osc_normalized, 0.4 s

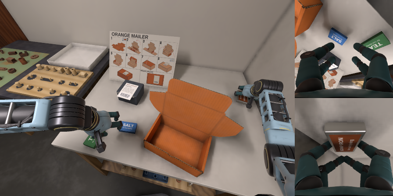R 586 -623 30, 55 -33 -77, 52 85 0, 51, tips 18 -32 130, 19 35 131, -19 6 124, -19 -5 124. L 387 108 131, 35 -19 -92, -22 93 -28, 41, tips 18 28 131, 19 -28 131, -19 -28 131, -19 28 131. Base. Head -6 48. Camera 132 -9 566, 66 -7 -75, -10 -100 0

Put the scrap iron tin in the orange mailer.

[-0.129, 0.076, 0.197, 0.000, 0.000, 0.000, 0.36, 0.000, 0.000, 0.000, 0.000, 0.000, 0.000, 0.000, 0.000, 0.000, 0.000, 0.000, 0.000, 0.000, -0.001, 0.000, 0.000, 0.000, 0.000, 0.27, 0.000, 0.000, 0.000, 0.000, 0.000, 0.000, 0.000, 0.000, 0.000, 0.000, 0.000, 0.000, 0.000, 0.000, 0.000, 0.000, 0.000]
